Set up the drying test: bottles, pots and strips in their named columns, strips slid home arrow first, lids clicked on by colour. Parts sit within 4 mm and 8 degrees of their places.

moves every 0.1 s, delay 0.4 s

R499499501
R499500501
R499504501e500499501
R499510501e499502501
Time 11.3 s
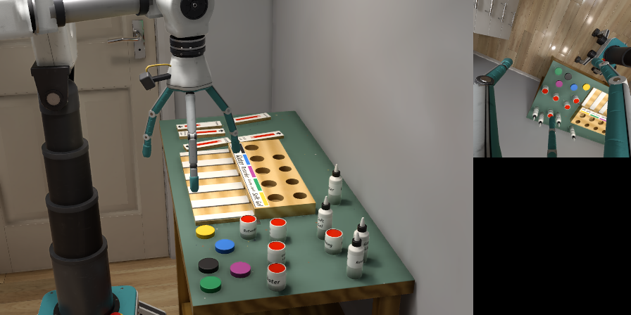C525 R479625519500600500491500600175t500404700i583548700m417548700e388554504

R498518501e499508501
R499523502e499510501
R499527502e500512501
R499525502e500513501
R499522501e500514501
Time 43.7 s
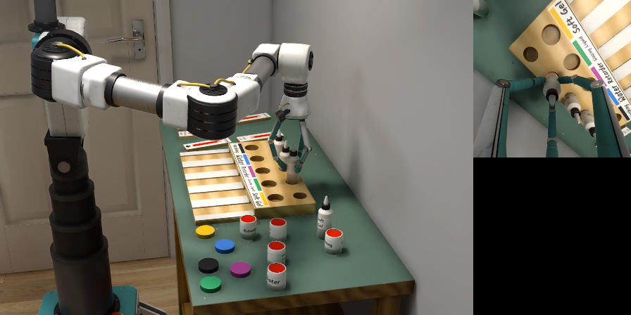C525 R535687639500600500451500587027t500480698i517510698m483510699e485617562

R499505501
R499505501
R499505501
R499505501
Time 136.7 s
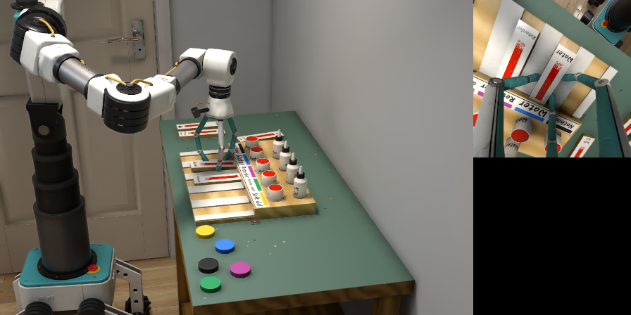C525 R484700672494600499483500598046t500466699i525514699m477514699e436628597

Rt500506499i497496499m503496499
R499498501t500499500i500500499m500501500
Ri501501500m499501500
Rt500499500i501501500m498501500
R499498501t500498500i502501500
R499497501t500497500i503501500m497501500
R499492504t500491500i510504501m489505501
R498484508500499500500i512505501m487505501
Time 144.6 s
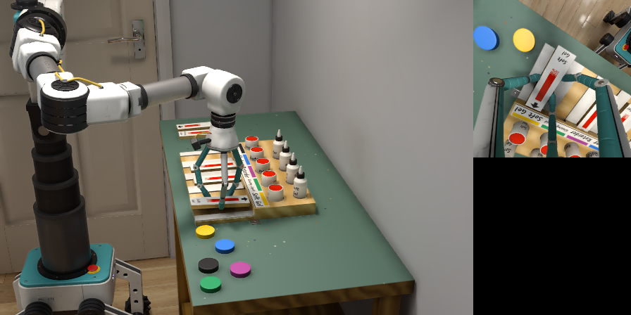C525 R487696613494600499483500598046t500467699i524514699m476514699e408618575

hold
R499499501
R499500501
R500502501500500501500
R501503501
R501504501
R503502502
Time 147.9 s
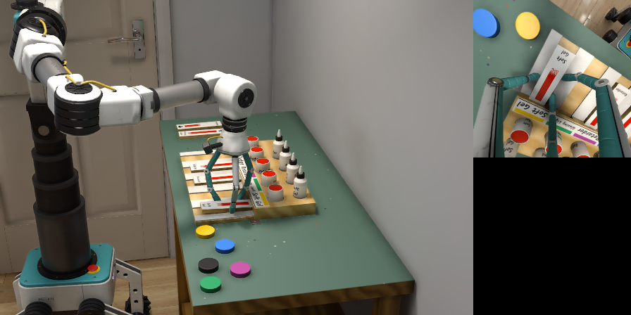C525 R494700614494600499483500598049t500464700i526514699m477515699e414621578

R488478549t500498500
R486486561500499500500
R486493565500499499500
R485498566e522507516
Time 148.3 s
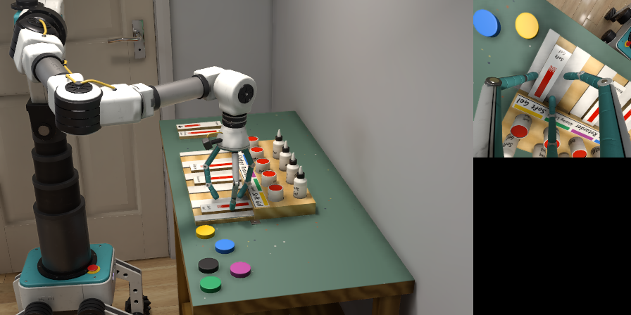C525 R494696616494600499483500599064t500458700i533518699m468519699e414620579

R485501566e524507518
R485501566e526508521
R486501566501499499500e527510524
R485501566e528512528
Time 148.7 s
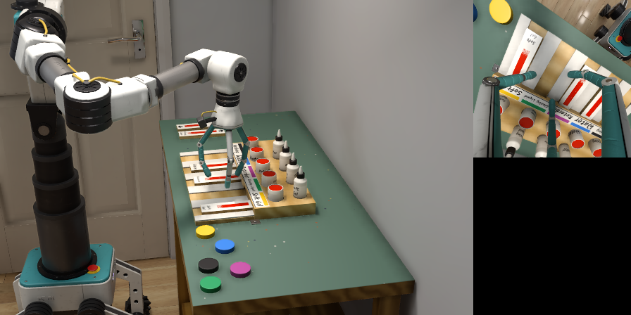C525 R490691632495600499482500598074t500456700i538522699m463521700e419621582

R485502566e529511531
R485502566
R486502566501499499500
R485502566
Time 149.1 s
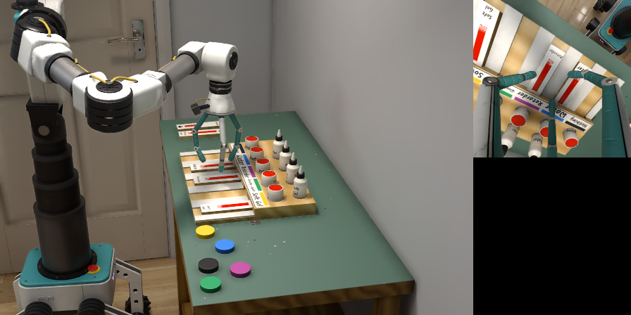C525 R485691656496600499482501598074t500456700i538522699m463521700e429624590

R485502566
R485501566500500499500
R486501566
R486502566501499499500e522506550
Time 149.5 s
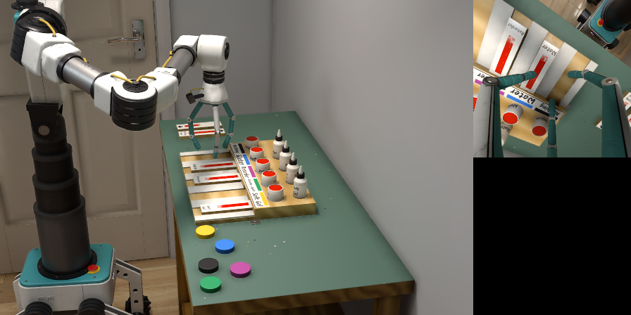C525 R480692683497600499481500598074t500456700i538522699m463521700e441628603

R485502565501499499500
R485502565
R485502566
R485501566501499498500
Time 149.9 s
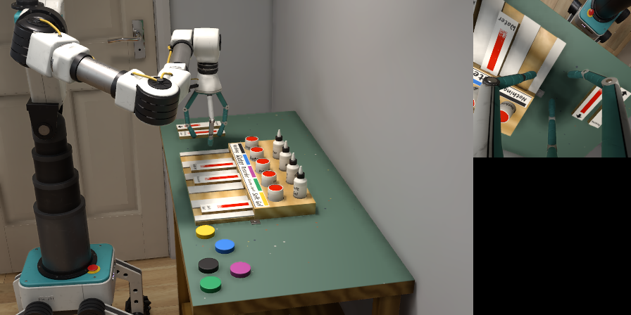C525 R476693704498600499480501598074t500456700i538522699m463521700e451632621

R486501564
R487501556
R489501545
R493500528
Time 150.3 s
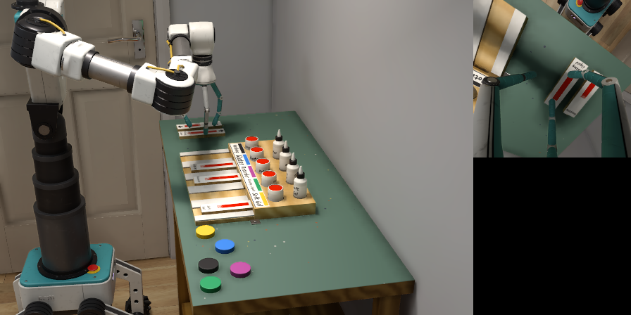C525 R471695730498600499479500598074t500456700i538522699m463521700e458634642

hold
hold
hold
R498509500
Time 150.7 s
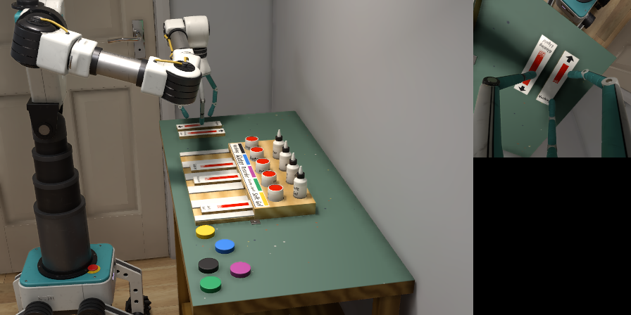C525 R467695751500600500479500598074t500456700i538522699m463521700e460635661

R498519500
R498524500
R499521500
R499512501
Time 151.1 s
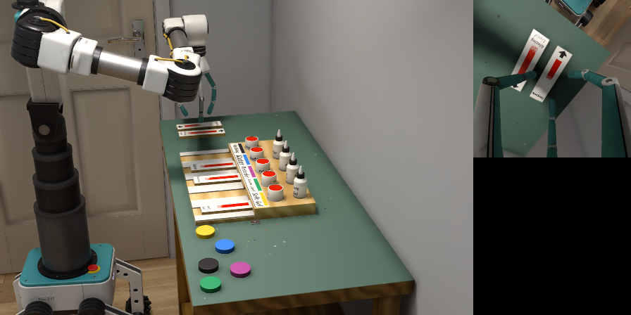C525 R466695754500600500479500598074t500456700i538522699m463521700e460635664

hold
hold
hold
Rt500506500i495498500m505498500
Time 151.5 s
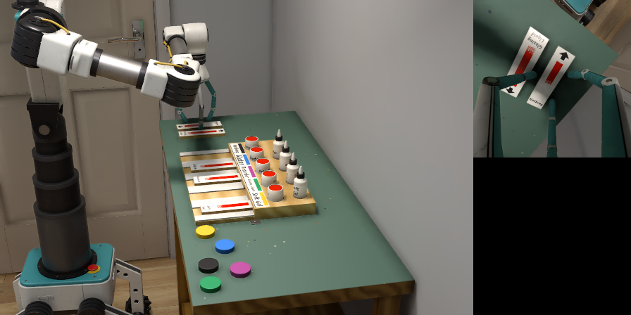C525 R466703754500600500479500598074t500456700i538522699m463521700e459639663

Rt500511500i490495500m510495500
Rt500512500i490494500m511494500
Rt500512500i490494500m510494500
Rt500503499i497498499m503498499
Rt500506498i493496498m507495498
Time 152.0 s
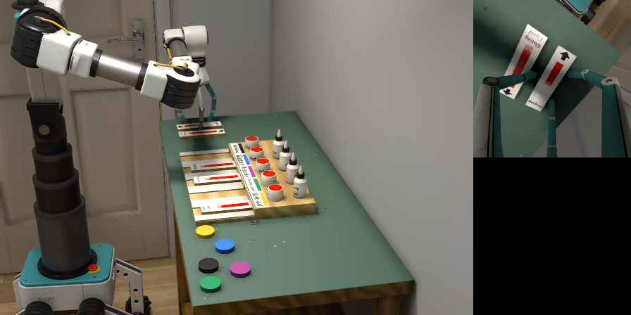C525 R466704754500600500479500598073t500457700i537521699m463521699e459640663

Rt500510497i488492497m513492496
Rt500511497
R499493500500504500500t500513498i490492498m512491497
R499484499500513500500t500513497i494492498m508490498
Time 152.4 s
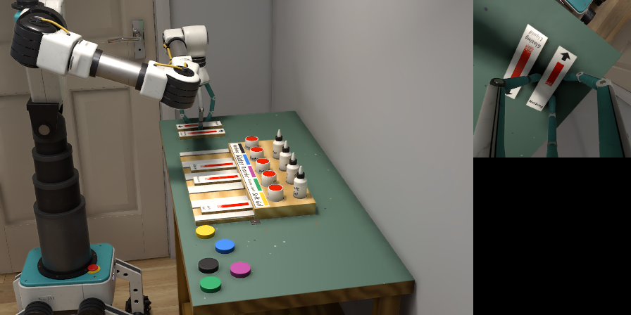C525 R466704754500600500479500598052t500468700i528517700m472517700e459639663

R500475495500523500500t500512498
R501472489500530500500i494491498m507489498e505482489
R502474482499535500500e507475482
R502478477499537501500e505480477
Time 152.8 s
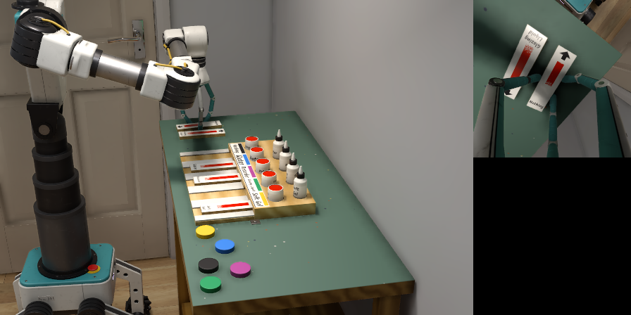C525 R466704754500600500480500598046t500468699i523516698m476517698e459640663

R502483474499537501500e503482473
R502486472500537501500i495491498m506489497e502481470
R503489470499537500500e500485469
R502492469499537501500e497494469
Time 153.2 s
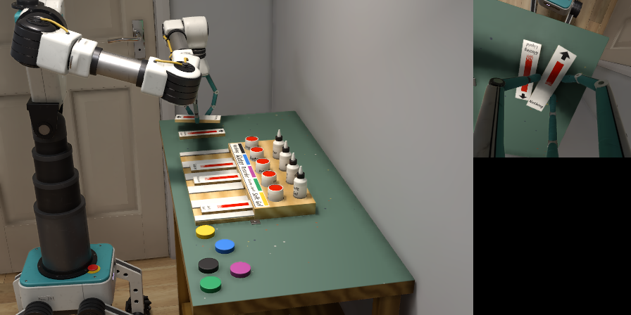C525 R466696751500600500508500600046t500468699i523515698m476516699e460634660

R503494469499537501500
R503495468499537501500i496491498m505489498
R503496468499537501500
R503497468498537501500
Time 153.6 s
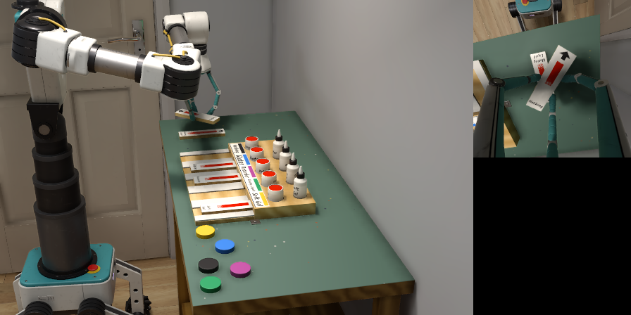C525 R468690740499600500557500582046t500467699i523515698m476515699e461628649

R503498469498538500500
R503499469498537500500i498491499m505489498
R503498469499537500500
R503498469499537500500
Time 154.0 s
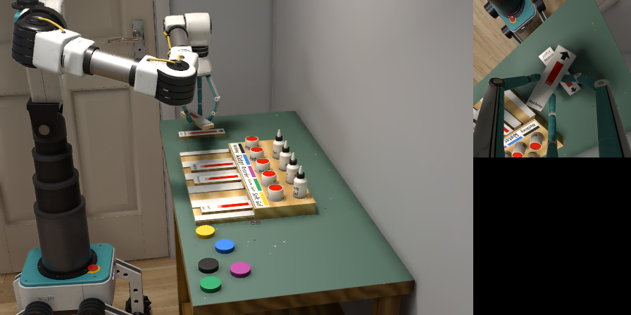C525 R469688728498600500588502548046t500467699i523514698m476515699e459628638

R503498469498537501500e488498470
R503499468498537501500
R503500469498537500500
R503501469498537500500
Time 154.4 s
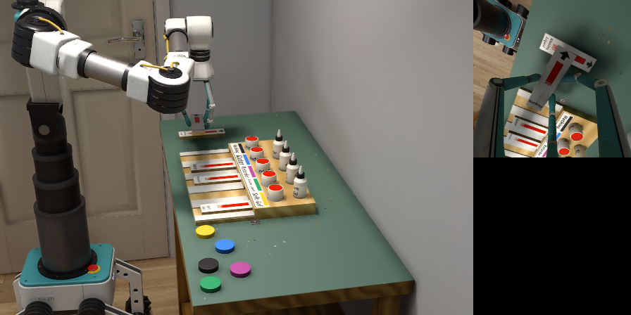C525 R470688717497600500600503503046t500467699i523514699m476515699e455629628

R503503469498537500500
R503505469498537500500
R502508470498537500500
R502512472498537500500
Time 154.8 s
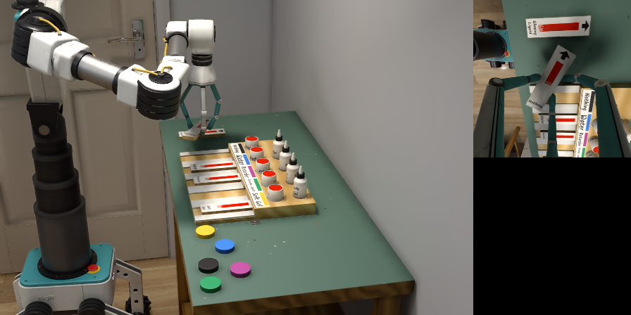C525 R471688706496600499593503463046t500467699i524514699m476515699e451629618

R502516477498537500500
R501521483498536500500
R501519490498528500500e491506491
R500512496499516500500
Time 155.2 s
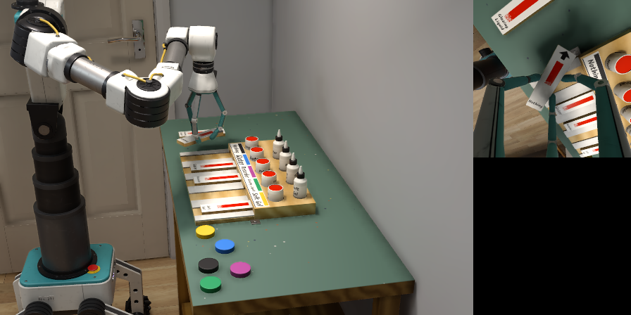C525 R473690693496600499562502421046t500467699i524514699m476514699e445630609

hold
hold
hold
hold
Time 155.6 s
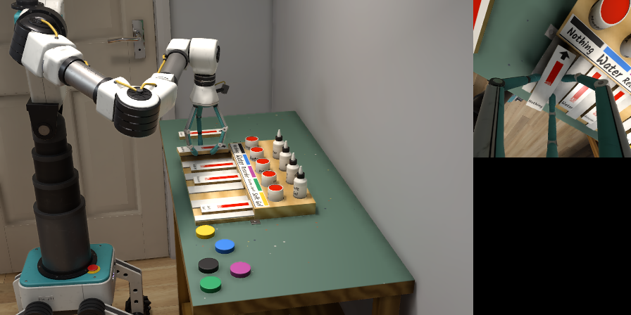C525 R473697686495600499523500403046t500467699i524514699m476514699e440633604

R500500501500501500500
R501501500500501501500
R501503500500501501500
R501504501
R502503502
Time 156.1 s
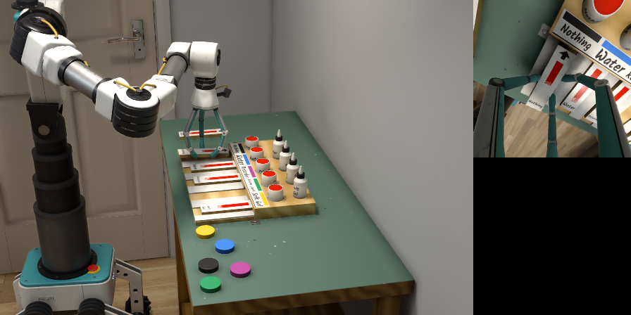C525 R474698685495600499518500402046t500467699i524514699m476514699e440633603

R504501502
R505500502
R506500502
R506500502
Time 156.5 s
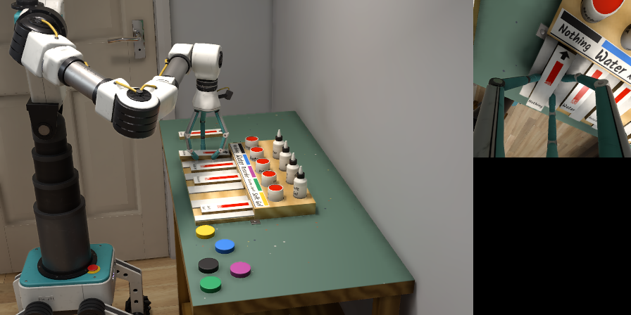C525 R474700685494600499516500401046t500467699i524514699m476514699e440633603

R506500502t500514497i499491499
R506500502
R506499502
R506499503
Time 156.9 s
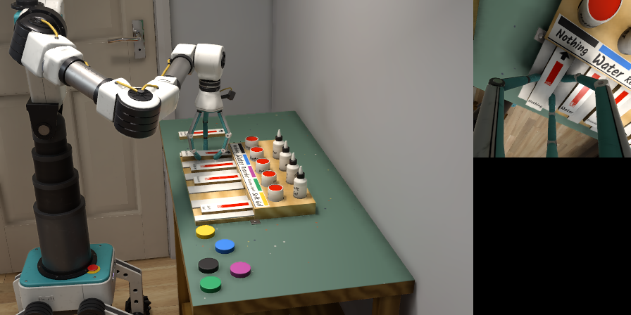C525 R476700686494600499516500401046t500467700i523514698m475514699e440634604

R506499503
R506500502
hold
R502499501
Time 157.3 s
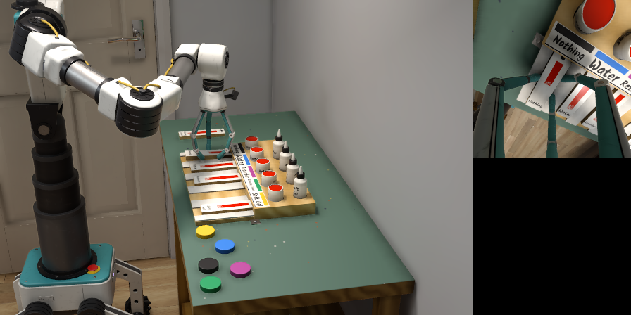C525 R479700686494600499516500401046t500467700i523514698m475514699e441634606

R499499501i501492500m507490498
hold
hold
hold
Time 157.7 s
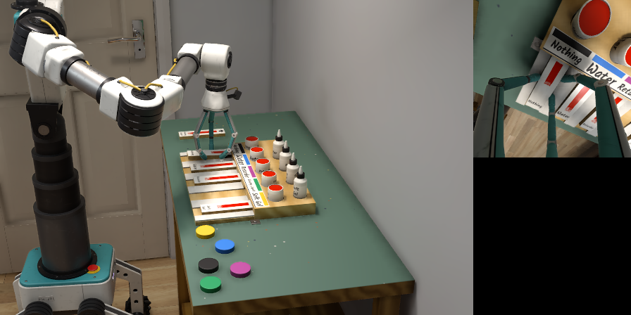C525 R480700686494600499517500401046t500466700i522513698m475514699e442634607

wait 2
R499499501t500507499i500496500m503495499
Rt500501500i500500501m500500501
Rt500499500i501500500m499500500
Rt500499500i502501500m498501500
R499498500t500498500i503501500
R499496501500498500500t500498500i504502500m497501500
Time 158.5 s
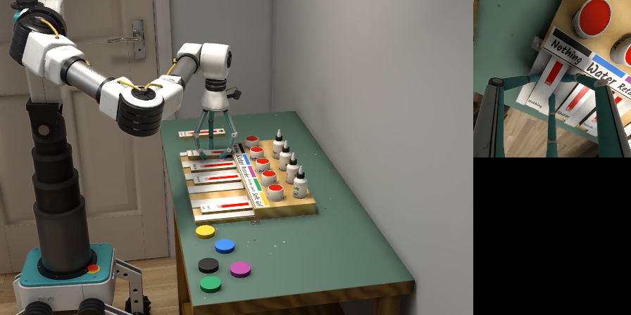C525 R480700686494600499516500401046t500466700i523514699m475514699e442634607

R498490503500488500500t500492500i513507501m491505500
R497485507501476500500t500491500i513507501m489506500
R496482512502467500500t500495500
R495484517502463500500m496503500
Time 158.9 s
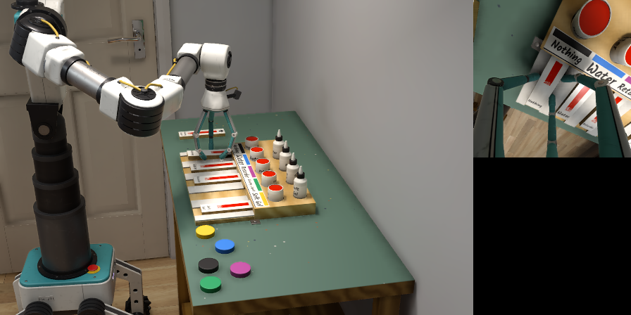C525 R480700687494600499516500401049t500464700i523514698m474515699e442634606

R495487521502462500500
R495491523502461499500
R494494524502461499500
R494496524502461500500e509496513
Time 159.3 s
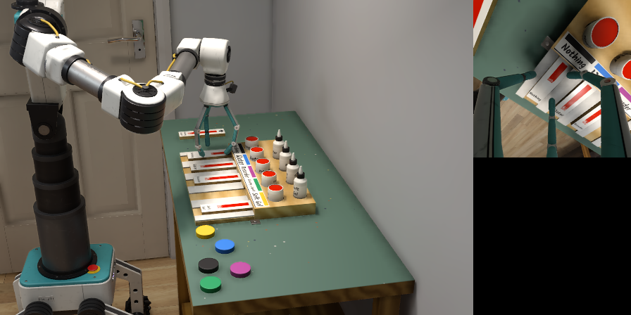C525 R480696688494600499534501406071t500455700i536521700m465520700e443632608

R493497524502461500500
R494498524502462500500
R493499525502462499500
R494500525502461499500
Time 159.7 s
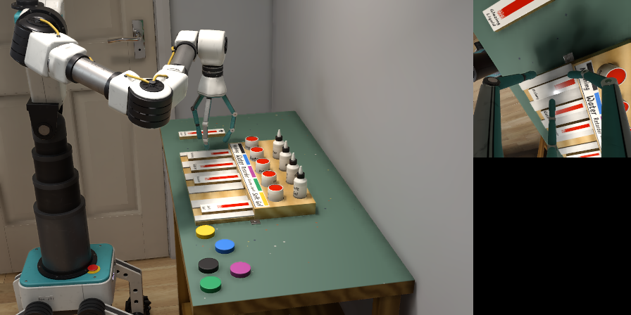C525 R479692695495600499574503433074t500456700i538522700m463522699e447631613

R494500525501461499500
R494500524501461500500
R493501524501462500500
R493502524501461500500
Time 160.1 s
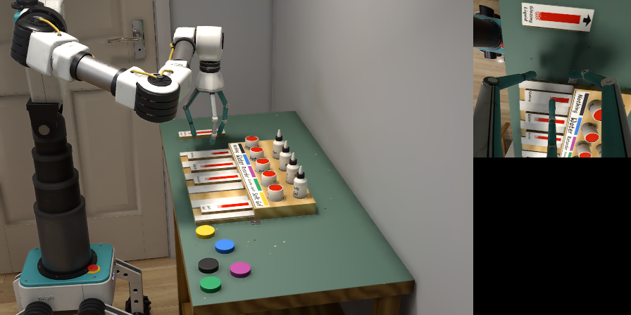C525 R477692703496600499597504475074t500456700i538522700m463522699e451630619

R493502525501461499500e507498516
R494501524501461499500e507496517
R493501524501462500500e507496517
R493502524501462500500
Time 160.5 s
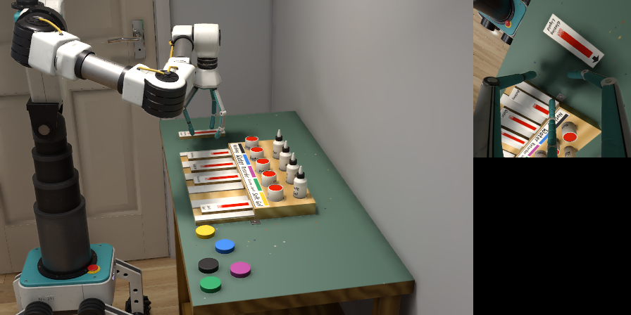C525 R475692713497600499595503530074t500456700i538522700m463522699e454630626

R493502525501461500500
R494502525501461499500
R494501524501461499500
R494501524501461499500
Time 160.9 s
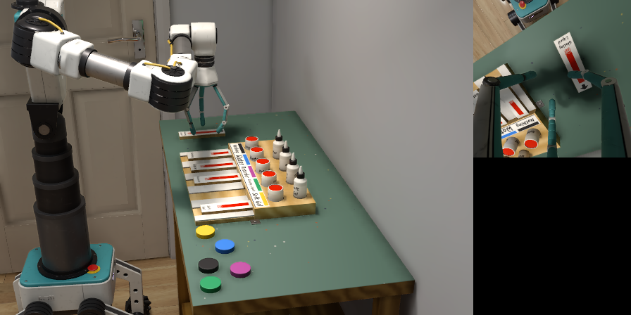C525 R473693722498600499570502571074t500456700i538522700m463522699e457629633

R493501524501461499500
R494502523500464499500
R495501516500476500500
R497500508500488500500
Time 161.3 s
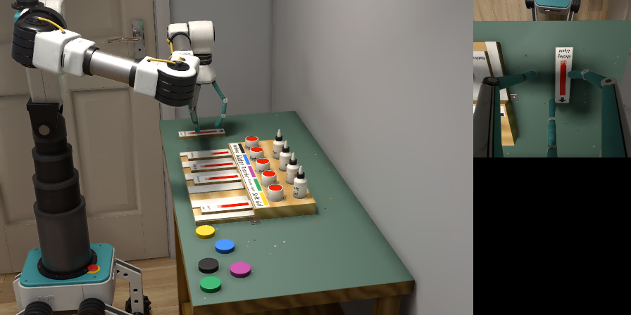C525 R471694730499600499529501596074t500456700i538522700m463522699e459629641

hold
hold
hold
R499509500
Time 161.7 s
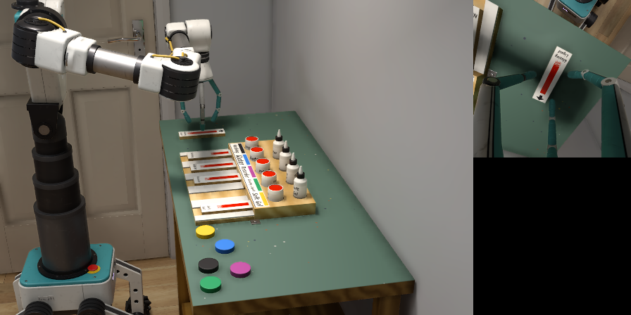C525 R469695738500600499486501599074t500456700i538522700m463522699e461628648

R499519500
R499524500
R499520501
R499512501
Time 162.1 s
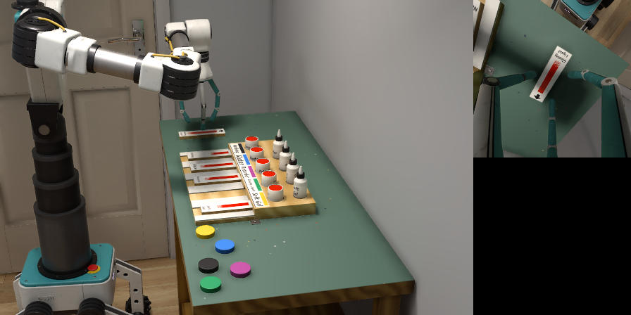C525 R469695739500600500483500598074t500456700i538522700m463522699e461628648

R499505501
hold
hold
Rt500503500i498498500m502499500
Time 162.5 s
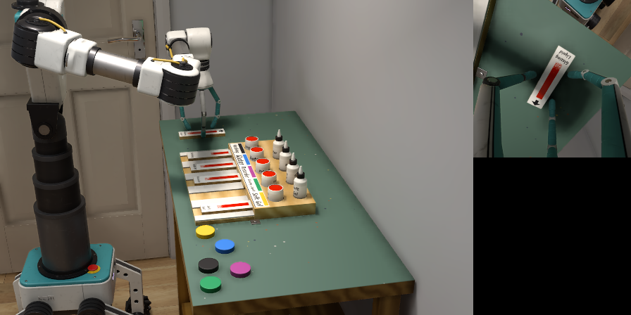C525 R469703738499600500483500599074t500456700i538522700m463522699e460632648

Rt500509500i493496500m507496500
Rt500512500i490494500m510494500
Rt500513500i489494500m510494500
Rt500506500i490495500m510494500
Rt500501500i499500500m504497500
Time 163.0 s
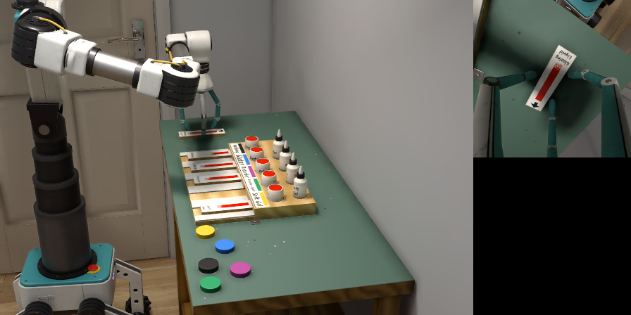C525 R469704738500600500483500599074t500456700i537522700m463522699e460633648

Rt500500499m505497499
Rt500503499i498498499m501499499
Rt500508498i492494498m507495498
Rt500512497i487491497m512492497
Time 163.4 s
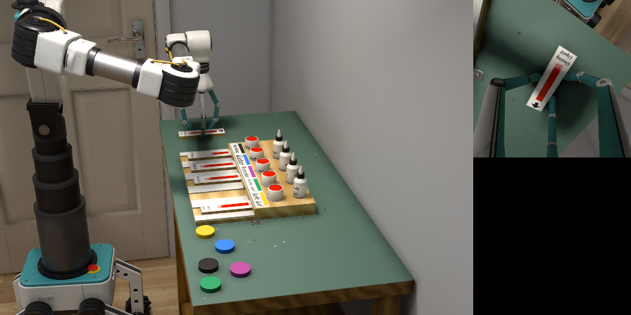C525 R469704738500600500483500599053t500468700i528517700m471517700e460633648

R499497500t500514497i485491496m516490496
R498487495t500514497i487491496m513491496e501491493
R496477487i489490496m509491497e501485485
R493471472500500500500i493489497m506491498
R490473456
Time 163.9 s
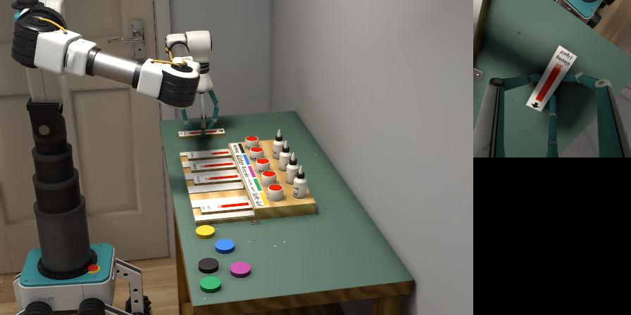C525 R469704738500600500483500599047t500468699i525516699m476516699e460633648

R490479445500500501500m505490498
R490486439
R493492438i494488498m505489498
R495496437499500502500
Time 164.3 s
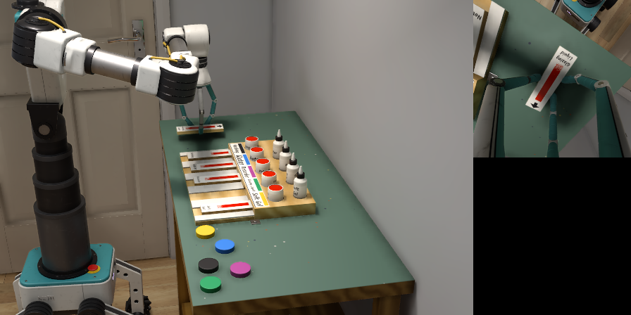C525 R468698734500600500483500599043t500468699i521516698m479515698e460629643

R498498438
R501498438e466490445
R504497438
R506497438499500501500i495488497m504490498
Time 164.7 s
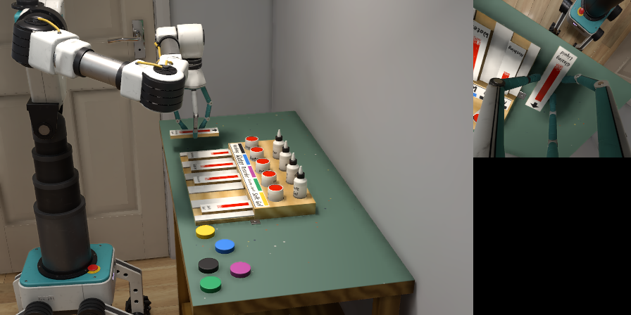C525 R465692710499600500483499599044t500468699i522515699m478515698e453626622

R509497438
R512498439499500501500
R515498439499500501500
R518497440i496488498m503490498
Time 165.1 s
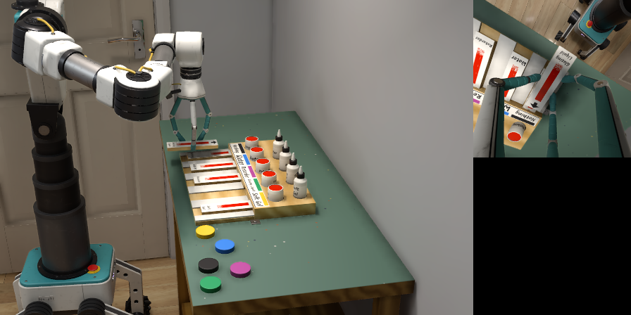C525 R465692689498600500483499599044t500468699i522515699m478514699e441623602

R520498441499500501500
R523499442e473490481
R525503444
R526507447499500500500
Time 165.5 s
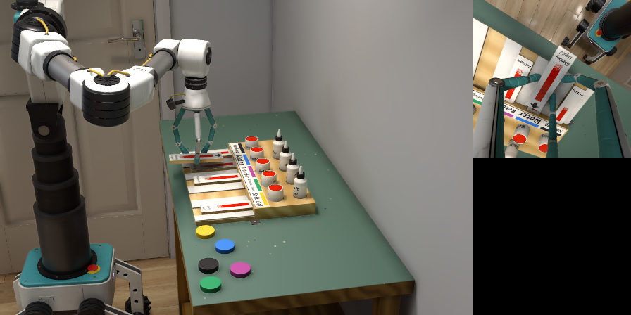C525 R469691667496600500483499599044t500467699i522515699m478514699e427620587

R521514457
R515518470499500500500
R508515485
hold
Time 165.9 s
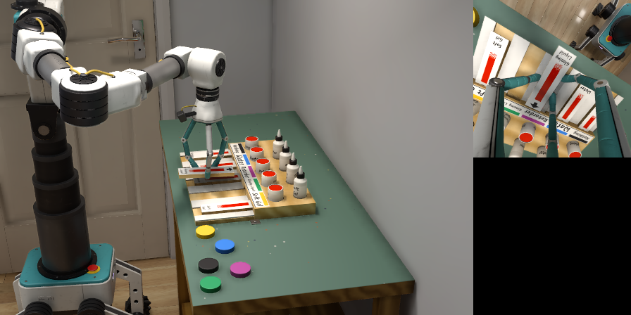C525 R478692643495600500483499599044t500467699i522514699m478514698e417616580

hold
hold
hold
hold
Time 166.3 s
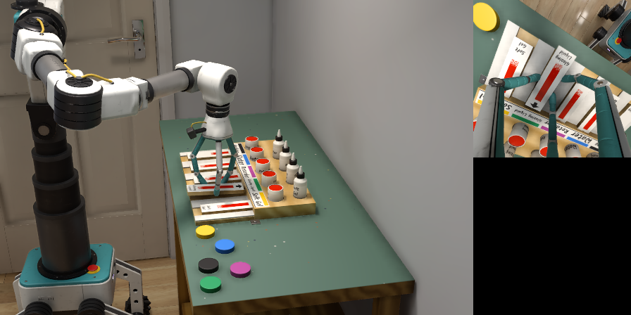C525 R484698632494600499483500598044t500467699i522514699m478514698e414617578

R499499501
R499500501500499501500
R500502502
R500504502
R501504502
R502502501
